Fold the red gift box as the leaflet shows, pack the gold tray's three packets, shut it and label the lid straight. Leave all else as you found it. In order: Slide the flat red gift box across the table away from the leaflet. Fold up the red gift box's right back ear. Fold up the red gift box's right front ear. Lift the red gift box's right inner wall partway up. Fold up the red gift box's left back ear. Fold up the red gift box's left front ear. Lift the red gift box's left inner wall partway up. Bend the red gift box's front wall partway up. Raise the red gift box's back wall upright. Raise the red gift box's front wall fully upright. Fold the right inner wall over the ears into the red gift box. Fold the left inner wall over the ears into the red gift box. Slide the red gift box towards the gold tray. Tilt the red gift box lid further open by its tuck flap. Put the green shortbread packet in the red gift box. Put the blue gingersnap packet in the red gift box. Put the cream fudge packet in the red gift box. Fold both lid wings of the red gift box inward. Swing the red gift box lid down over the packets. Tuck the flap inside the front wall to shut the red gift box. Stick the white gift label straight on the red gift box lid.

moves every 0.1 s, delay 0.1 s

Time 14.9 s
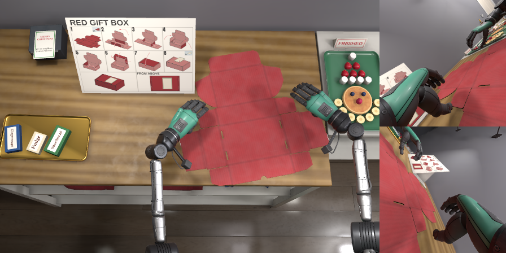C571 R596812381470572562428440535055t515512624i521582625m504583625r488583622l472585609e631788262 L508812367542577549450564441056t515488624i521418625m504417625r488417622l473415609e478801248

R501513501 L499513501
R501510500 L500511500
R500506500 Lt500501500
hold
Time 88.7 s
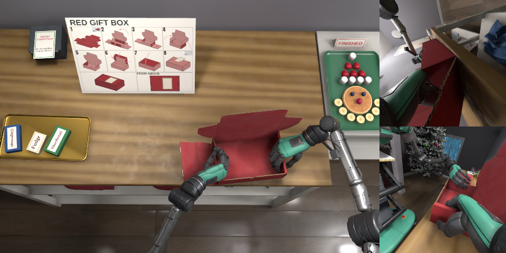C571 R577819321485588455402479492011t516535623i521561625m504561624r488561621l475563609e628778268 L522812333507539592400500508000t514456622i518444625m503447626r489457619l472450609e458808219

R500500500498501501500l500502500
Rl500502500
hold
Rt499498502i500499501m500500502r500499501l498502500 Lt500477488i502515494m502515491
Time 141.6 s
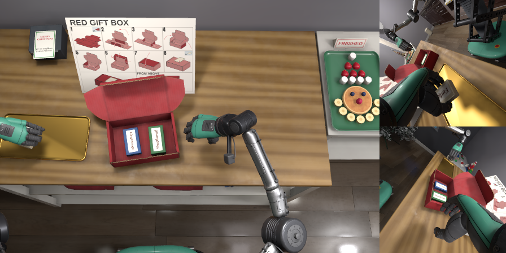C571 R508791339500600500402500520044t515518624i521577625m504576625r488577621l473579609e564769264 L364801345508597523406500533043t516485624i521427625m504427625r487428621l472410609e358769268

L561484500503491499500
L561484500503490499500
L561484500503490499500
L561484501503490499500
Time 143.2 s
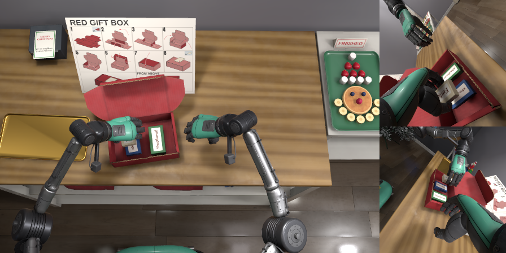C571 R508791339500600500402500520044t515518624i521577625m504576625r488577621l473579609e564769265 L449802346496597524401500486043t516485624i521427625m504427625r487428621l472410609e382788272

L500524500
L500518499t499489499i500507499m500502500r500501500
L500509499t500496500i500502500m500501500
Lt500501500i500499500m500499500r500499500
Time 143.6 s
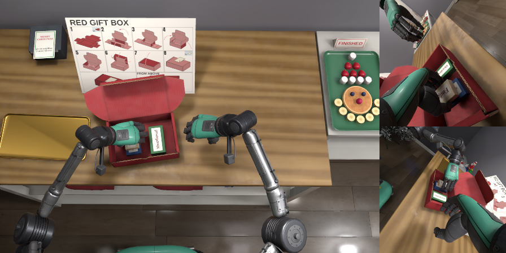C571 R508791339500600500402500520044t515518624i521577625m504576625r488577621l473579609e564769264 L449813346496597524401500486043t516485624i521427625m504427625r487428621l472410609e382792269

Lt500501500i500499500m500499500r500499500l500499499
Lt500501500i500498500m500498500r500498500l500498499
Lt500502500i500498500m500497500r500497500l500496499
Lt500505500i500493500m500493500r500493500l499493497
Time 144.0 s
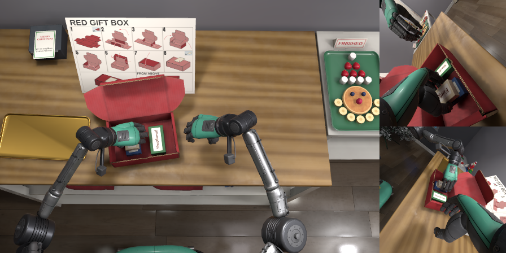C571 R508791339500600500402500520044t515518624i521577625m504576625r488577621l473579609e564769264 L449814346497597524401500486047t516487625i521425625m504425625r487426622l473411609e382793269

Lt500504500i500493500m500493500r500491500l499494498
Lt500501500l500498499
Ll500502501
Li500499500m500499500l500503501
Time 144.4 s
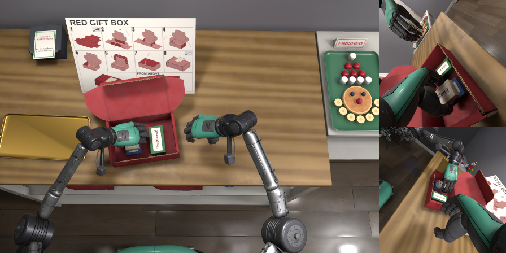C571 R508791339500600500402500520044t515518624i521577625m504576625r488577621l473579609e564769264 L449814346496597524401500486058t516491625i521418626m504418625r487417622l472404607e382792269

Lt499499500l500504501
Ll500504501
Ll500503501
L500498500l500503501
L500488500l500504501
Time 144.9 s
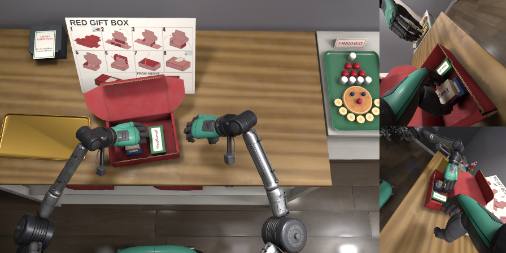C571 R508791339500600500402500520044t515518624i521577625m504576625r488577621l473579609e564769264 L449814346496597524401500486057t515490625i521417626m504417625r487417622l472411609e382792269

L500476500
L499464500
R499498500501499501500 L497457499501500499500t500498500i500503500m500503500r500503500l500502500
R497494499508496505500 L489460496505503495500t500496500i500505500m500505500r500505500l500504500
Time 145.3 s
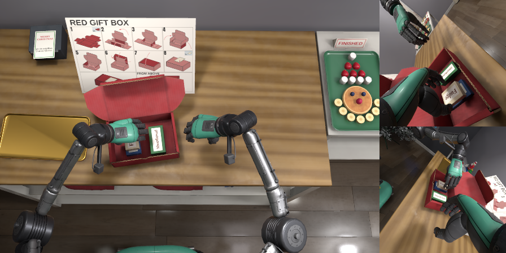C571 R508791339500600500402500520044t515518624i521577625m504576625r488577621l473579609e564769264 L449803346497597524401500486057t515489625i521417626m504417625r487417622l472414610e382789271

R495490498516493511500 L479469493511507490500t500496500m500505500r500505500
R494488497521491514500 L472476491514509486500t500496500i500504500m500504500r500504500l500504500
R493487497522489515500 L470479490515510485500t500499500i500501500m500501500l500503500
R493488498522489515500 L469481490516510486500t500494500i500504500m500501500
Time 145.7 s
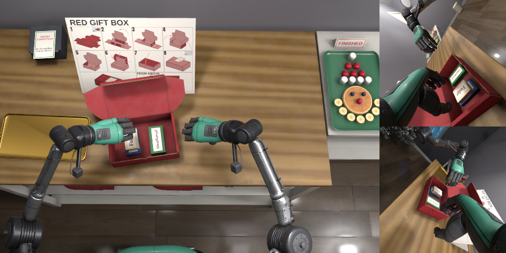C571 R506787340484596522402482508044t515518624i521577625m504576625r488577621l473579609e568771259 L441790344514591538401516497047t515485625i521423626m504423625r487422622l472419610e375790268

R494489499522489515500e509511481 L469482491516510486500t500499500i500501500
R495491499522489515500 L469483491515509486500t500494499i500504499m500502500
R495491499523489515500 L469483491515510485500t500501500i500499500m500501500
R495492499523489516500 L469483491515510485500t500501500
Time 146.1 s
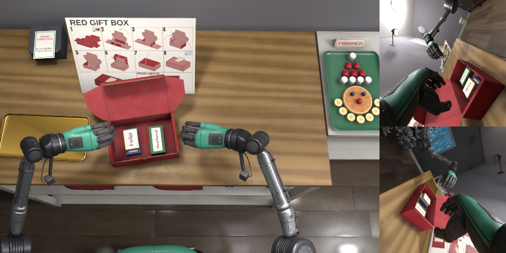C571 R503782340460579546408463485044t515518624i521577625m504576625r488577621l473579609e571776251 L429782341538576554408535516041t515481624i521426625m504424625r487423622l472421610e366796257

R495492500521490515500 L471485493514509486500m500499500
R497496500513494509500 L481491496509506491500
hold
R500499500501499500500 L500500500
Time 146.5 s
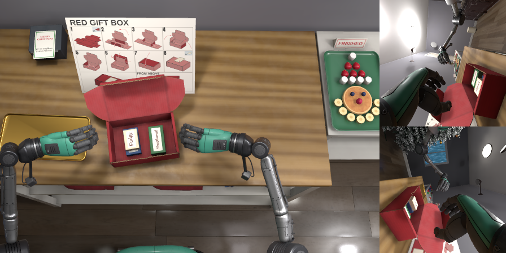C571 R501779340444559558418455466044t515518624i521577625m504576625r488577621l473579609e569784248 L420776339555558560417546532044t515483624i521424626m504424625r487423622l472421610e365800251

hold
hold
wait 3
R499500500
hold
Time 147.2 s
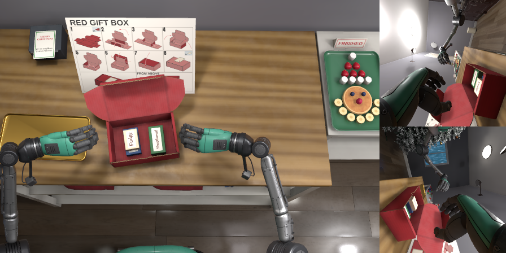C571 R501778340443559558418455465044t515518624i521577625m504576625r488577621l473579609e569784248 L420776339555559560417546532044t515483624i521424626m504424625r487423622l472421610e365800251

hold
hold
B502499502
B509495506
B518489513
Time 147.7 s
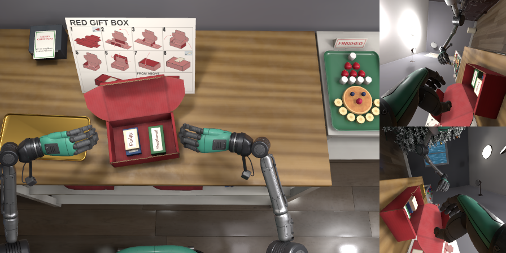C571 R500778341443559557418455465044t515518624i521577625m504576625r488577621l473579609e569784249 L420776339555559560417546532044t515483624i521424626m504424625r487423622l472421610e365800251

B526483520
B532479524
B535478525
B534479525
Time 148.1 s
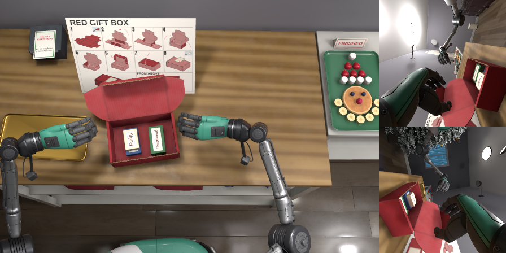C571 R499779352440559555420455461044t515518624i521577625m504576625r488577621l473579609e572784263 L419776346552559562415546527044t515483624i521424626m504424625r487423622l472421610e368800256

B529482522
B522486517
R499498497 B513492510
hold
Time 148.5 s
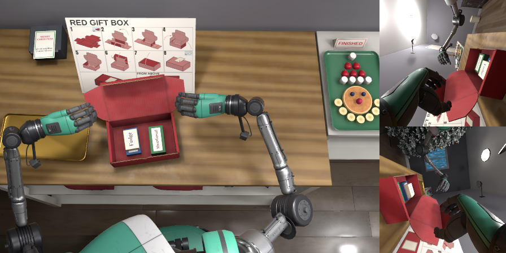C571 R497779368437559551422455456044t515518624i521577625m504576625r488577621l473579609e575784283 L418777357548559565414546522044t515483624i521424626m504424625r487423622l472421610e372800262

hold
hold
hold
hold
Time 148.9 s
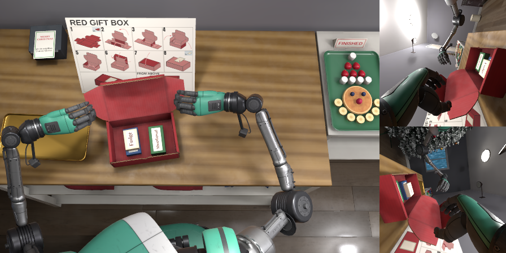C571 R496778368437559550423455455044t515518624i521577625m504576625r488577621l473579609e575784285 L417776357547558566414546522044t515483624i521424626m504424625r487423622l472421610e373800263

hold
hold
hold
R497504508 L499504508
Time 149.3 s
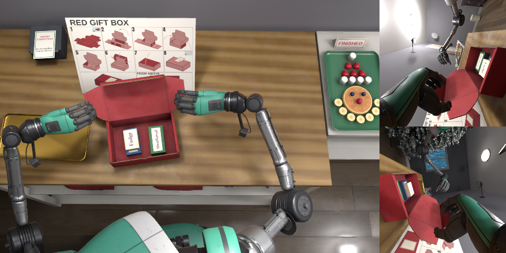C571 R497779368437559550423455455044t515518624i521577625m504576625r488577621l473579609e575784285 L417776357547559566414546522044t515483624i521424626m504424625r487423622l472421610e373800263

R495510518 L498511518
R495517526 L497518526
R496520529500500500500 L496521528501499501500
R497520527 L496521526
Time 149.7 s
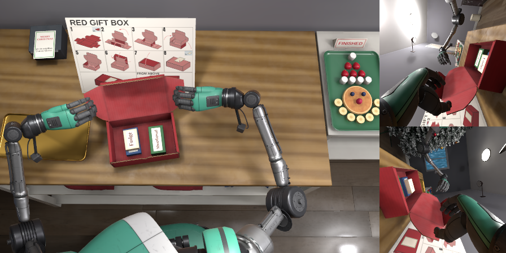C571 R495782374437559550423455455044t515518624i521577625m504576625r488577621l473579609e571786289 L417780363548559566414546522044t515483624i521424626m504424625r487423622l472421610e375799266

R497518523 L497519522
R494514516501501500500 L501513517500500500500
R490509511 L506509513
R486504504 L512504508
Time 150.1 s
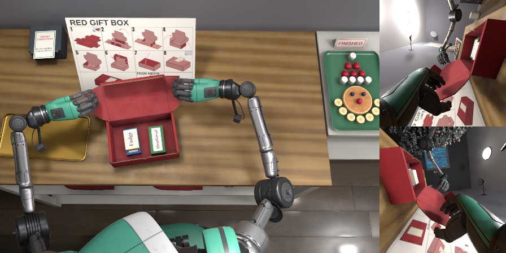C571 R493790384436559550423455455044t515518624i521577625m504576625r488577621l473579609e563787295 L416788373547558566413545522044t515483624i521424626m504424625r487423622l472421610e378798272

R485501499500500500500 L514501504
R490500497 L510499501
hold
R500499500
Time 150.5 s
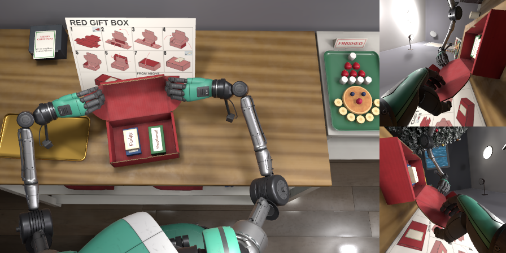C571 R488791384436559550423455455044t515518624i521577625m504576625r488577621l473579609e560788296 L421789375547559566413545522044t515483624i521424626m504424625r487423622l472421610e381798274

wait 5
R501500500
hold
hold
hold
R497498497500506494500e512494495 L504498498499494506500
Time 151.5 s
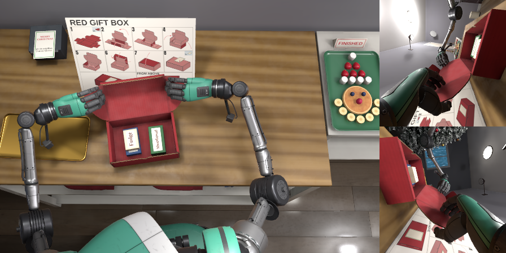C571 R488791385436559550423455455044t515518624i521577625m504576625r488577621l473579609e560788296 L421789375547559566413545521044t515483624i521424626m504424625r487423622l472421610e381798274

R494497494501512487500 L508496496497488512500
R492495491501515484500 L510494494496485515500
R492496490501515484500 L510494494496485515500
R490496491501514485500 L511495495496486515500
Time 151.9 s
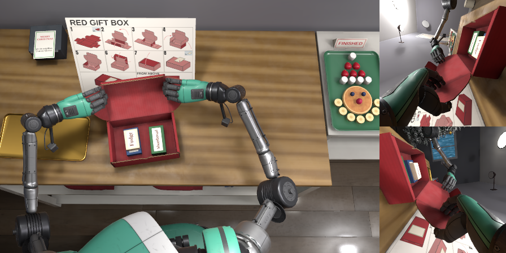C571 R487791383453566558412467466045t515516624i521577625m504576625r488577621l473579609e566784294 L422789374529566569406533508046t515485624i521424626m504424625r487423622l472421610e377798271

R489496491500513486500t501506500i500499500r500495500l500496500 L513495496497487514500t500496500
R487495490500511488500t501514499i499496500m500498500l500495500 L515493495497489512500t500493500i500503500m500501500r500505500l500504500
R485494489501509490500t502524497i499491499m500496499 L518492494498491510500t501484499i500507499m500503500r500506500l500507500
R484494488501507492500t504532493i499488498m500493499 L519493493498493508500t503474496i500511498m500505499
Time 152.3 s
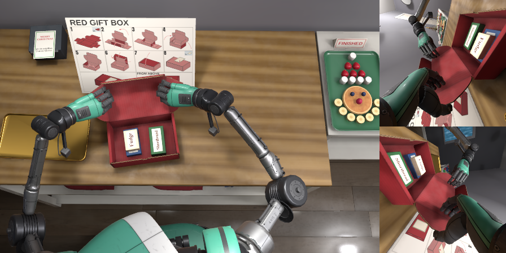C571 R484789381478573565402486483048t514513624i521575625m504576625r488573621l473575609e570778294 L425787372502573569402514489050t514489624i521425626m504424625r487424622l472422610e375795272

R482494488500506494500t502497501i500504501m500502501r500505500l500505500 L520494494498495505500t504474495i500510498m500505499
R481496490499504496500t501487502r500505500 L521495497499496504500t502505501i500493501m500497501r500495500l501495500
R480497492500503497500t501482503 L522496499499497503500t501514502m500495501
R480498494500502497500t501491501 L522497500499498503500t500516502
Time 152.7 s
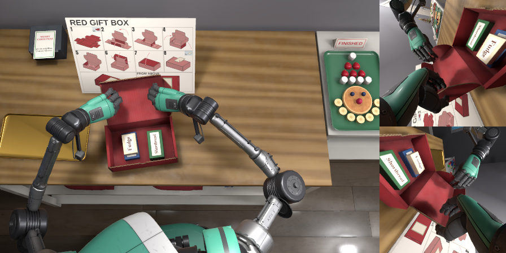C571 R478786376491574567400495492039t515520624i521573625m504575625r488576621l473578609e568776298 L432784370490574567402504480026t516471623i521433624m504428625r487428622l472426610e377793275

R481498495500502497500 L520498500499498502500t500508500
R487500497t502501500 L513499500
R497500498t501504500 L504499500t500497500
R511500501500499501500t502507500 L490498498501501499500t500493500
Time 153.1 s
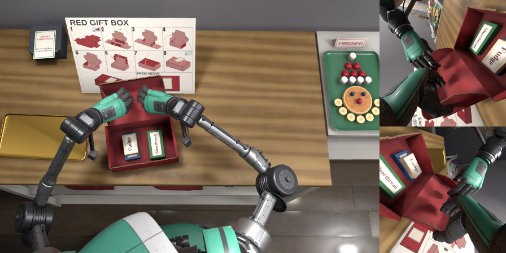C571 R471785374496574567400499494052t515509625i521576626m504576625r488577621l473579609e563776301 L440784370485574566403501477054t515492625i521424626m504423625r487424622l473422610e381792279

R522499503500499502500t502508500 L478498496501502498500t500491500
R528499504500498502500t502508500 L472499494t500491500
R528498502500498502500t500501500i500505500m500505500r500504500l500504500 L471499494500502498500t500498500i500494500m500495500r500494500l500494500
R525494497500498503500t500497499i500506500m500506500r500506500l500506500 L476495490500502498500t500502500m500494500l500493500
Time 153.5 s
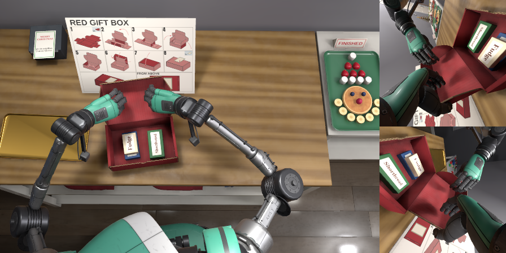C571 R478785375493574567400497493045t516515625i521576626m504576625r488577621l473579609e568776298 L433783369488574567402503479047t515485625i521424626m504423625r487423622l473422610e377793276

R521489490499498503500t499496500 L482489484500503497500t500504500i500495500
R517482481499497503500t499497500 L490482477501503497500
R513480477500497502500t499498500 L495480474501503497500
R507485483500498502500 L498486482
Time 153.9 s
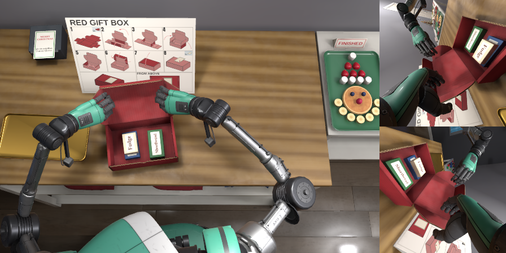C571 R487781371488574566401493489054t516512625i521582626m504582626r487583621l473585609e576773291 L425779363494573568402507483055t515488625i521418626m504418625r487418622l473415610e371792270

hold
R500500500 Lt500501500
hold
R500500500
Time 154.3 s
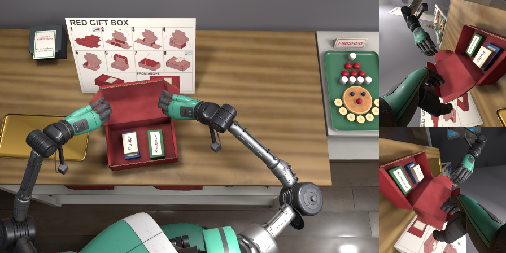C571 R489777367485573566401491487055t515511624i521582626m504582626r487583621l473585609e579772289 L425775358496573568402509484055t515488625i521418626m504418625r487418622l473415610e369792268

hold
L501498498
hold
hold
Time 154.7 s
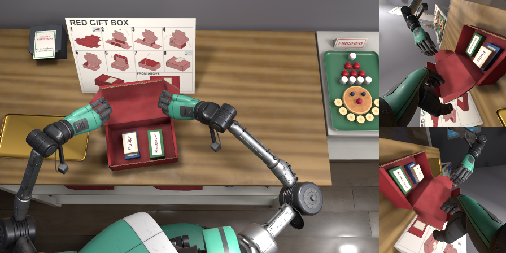C571 R489777367485573566401491488055t515511624i521582626m504582626r487583621l473585609e579772289 L425775358496573568402509484056t515489625i521418626m504418625r487418622l473415610e369792269

hold
R510494503492506506500 L487495501493494492500
R520489507483512512500 L474490502487489483500
R525487510478515515500 L467487503484486478500
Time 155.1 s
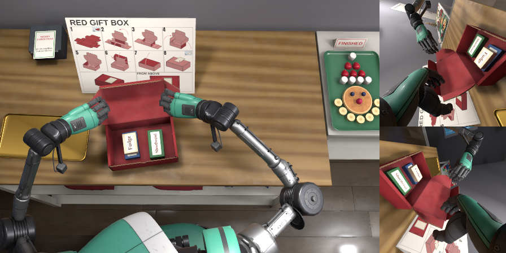C571 R491776368484577562401485494055t515511624i521582626m504582626r487583621l473585609e579771289 L422774358497578563403514478056t515489625i521418626m504417625r487418622l473415610e369792269

R523489510478516516500 L468489504484486478500
R519493513478515515500e502495500 L472494508483486479500
R513499518478514515500 L478500514483486480500
R505509525478513514500 L486510523483487481500
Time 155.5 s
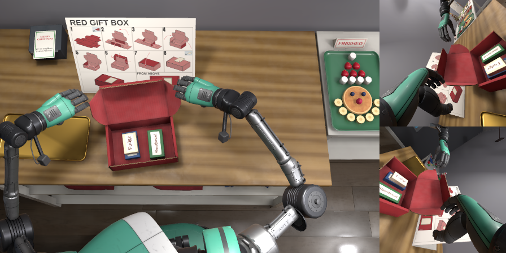C571 R500773372477589539408466522055t515511624i521582626m504582626r487583621l473585609e581770287 L410771360513589544418534455056t515489625i521418626m504417625r487418622l473415610e368791269

R498517531478513513500 L493518530482488482500
R493522533478512512500 L498522533482488482500
R491522532478512512500 L500523532483488482500
R486523525478511512500 L507524528482488482500
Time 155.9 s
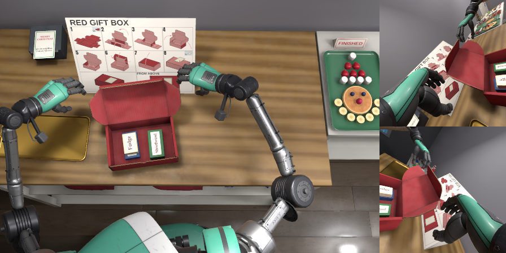C571 R498781383464592515422461549055t515511624i521582626m504582626r487583621l473585609e574773294 L408778371531592524437539432056t515489625i521418626m504417625r487418622l473415610e372790275

R480523518478511511500 L515524523482489483500
R475519510483508508500 L522519516486492488500
R473512503490505505500 L526512511492495493500
R471504498496503502500 L529505507
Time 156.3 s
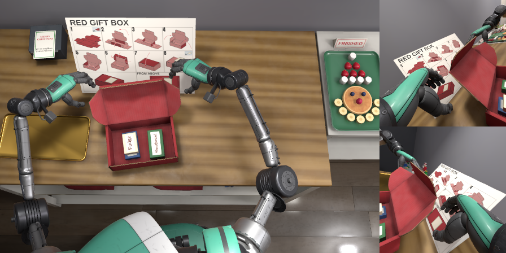C571 R489789389452588495434468568055t515511624i521582626m504582626r487583621l473585609e564776301 L415787379547588508454532417056t515489625i521418626m504417625r487418622l473415610e379790281

R472501495 L528501504
R482499496 L519499501
R493500499
hold
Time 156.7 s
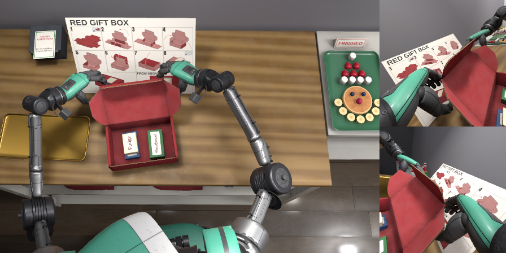C571 R480790387451587494436469570055t515511624i521582626m504582626r487583621l473585609e560777303 L425788380548587507456532416056t515489625i521418626m504417625r487418622l473415610e384791283

R500500500
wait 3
R501500500
hold
hold
R500500500
hold
R500495499497495499500 L500496498496504500500
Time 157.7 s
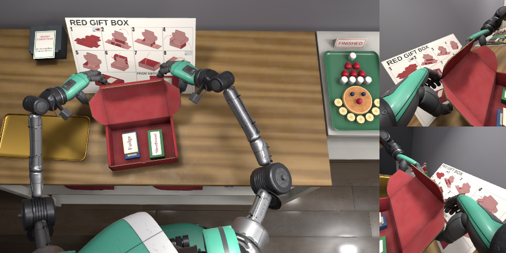C571 R480790388451587494436469570055t515511624i521582626m504582626r487583621l473585609e560777303 L425788380548587508456532416056t515489625i521418626m504417625r487418622l473415610e384791282

R502487496491488496500 L500489495490512501500
R501481493487483495500 L501482493486517501500
R500481491486484496500 L502482492485516500500
R497485488488492499500 L506485491488508497500
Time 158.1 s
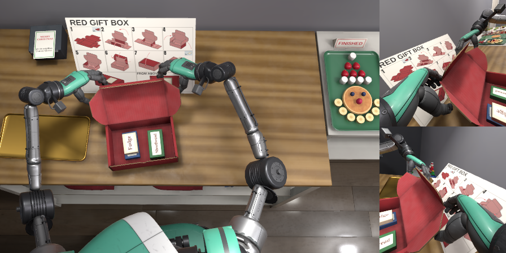C571 R481786386457588479425478563055t515511624i521582626m504582626r487583621l473585609e554772308 L425784378547588491444522420056t515489625i521418626m504417625r487418622l473415610e385783288

R493490485492504504500e509501497 L511489489493496494500
R489494483494512507500 L515493487496488491500
R488495482494515509500 L516494486497485490500
R489496485495512507500 L514495489498488492500
